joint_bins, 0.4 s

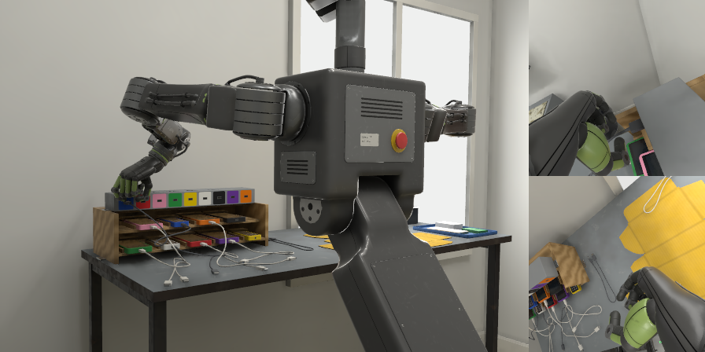R joints 108 79 -104 76 -54 78 -120, 472 -422 265, -4 91 -42, 55 -33 -77, 8, tips 17 31 107, 18 64 108, 7 43 74, -10 40 66, -22 39 59. L joints 98 21 -113 68 -107 100 -38, 603 246 161, 16 6 -99, 7 -100 -5, 13, tips 17 -27 107, 17 -67 108, 6 -43 74, -10 -40 66, -21 -39 60. Torso joints 422. Base. Camera -739 762 303, 81 -58 -5, -58 -81 1

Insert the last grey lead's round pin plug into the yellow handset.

128 127 128 126 129 128 127 22 128 128 128 128 128 128 128 128 128 128 128 128 128 128 128 147 134 121 189 145 136 169 35 128 128 128 128 128 128 128 128 128 128 128 128 128 128 128 128 128 128 128
